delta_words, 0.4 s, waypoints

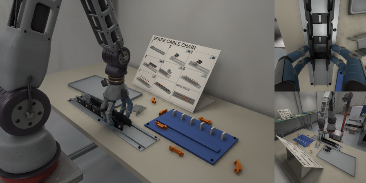R -68 468 765, 0 100 0, 71 0 71, 61, tips 18 -38 146, 18 38 146, -18 38 146, -18 -38 147. Base. Camera 1341, 1 42 91, 100 -3 0

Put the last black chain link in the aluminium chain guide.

R up 8 tipaway 0 open 5t500497500i500503500m500503500r500496500 B500500500
